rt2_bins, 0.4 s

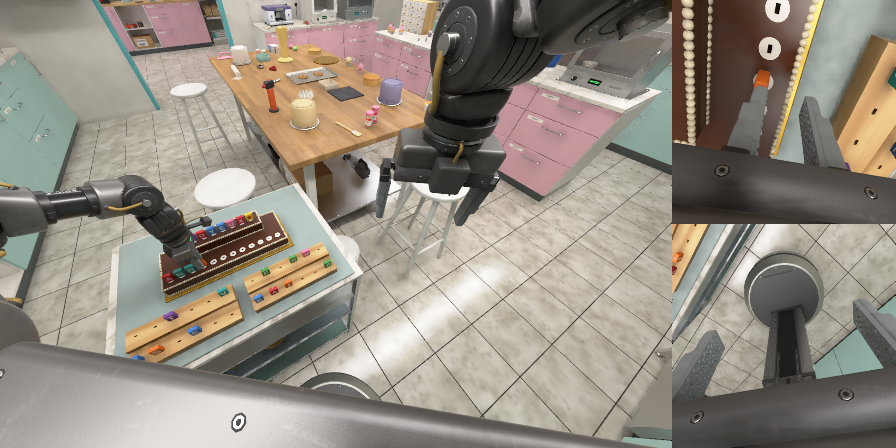R 377 -86 498, 0 0 -100, 0 -100 0, 110. L 437 502 117, 0 0 -100, -78 -62 0, 29. Camera 127 11 751, 64 9 -77, 13 -99 0

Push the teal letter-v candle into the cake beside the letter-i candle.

0 128 128 128 128 128 128 0 90 74 124 128 128 128 188
